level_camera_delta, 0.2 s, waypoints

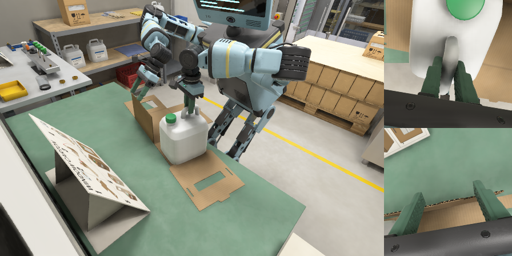R -228 513 869, -52 78 -34, -54 0 84, 70. L 10 485 724, -2 100 -2, -54 0 84, 18. Base. Camera 1503, 3 63 78, 100 -4 0

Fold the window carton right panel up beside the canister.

R500486500500500500500 L501499500500500499482 B500500500
